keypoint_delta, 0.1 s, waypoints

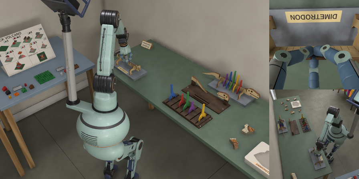R -122 1222 1827, 9 99 7, -14 -5 99, 2, tips 0 -8 146, 6 2 146, -11 6 147. Base. Camera 1282, -3 64 77, 100 5 0

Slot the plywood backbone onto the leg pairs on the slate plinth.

R500500500501501493499500506t500496500i504502500m497502500 B500500500
